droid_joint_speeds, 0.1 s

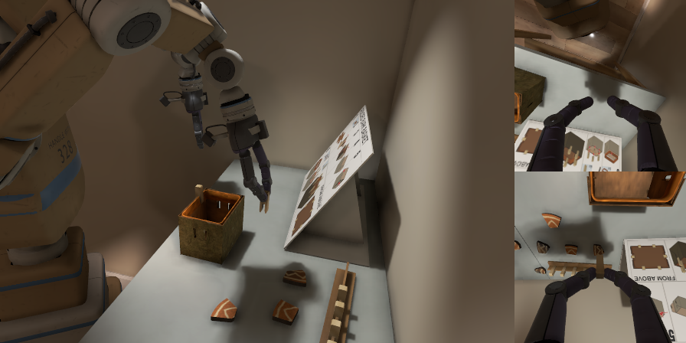R joints 143 23 -127 102 -75 21 108, 461 -299 186, 28 -22 -93, 64 77 1, 7, tips 0 -12 146, 0 11 146. L joints 134 -1 -112 86 -69 33 74, 424 66 162, 15 0 -99, 23 97 3, 20, tips 0 19 146, 0 -18 146. Torso joints 388. Base. Camera 217 -835 495, 36 84 -41, 93 -37 6

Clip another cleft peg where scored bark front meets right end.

[0.25, -0.33, 0.30, 0.96, 0.30, 0.12, 1.26, 1.00, 0.000, 0.000, 0.000, 0.000, 0.000, 0.000, 0.00, 0.00, 0.00, -0.01, 0.00, 0.01, -0.01, 0.84, 0.000, 0.000, 0.000, 0.000, 0.000, 0.000, -0.002, 0.000, 0.000, 0.00]
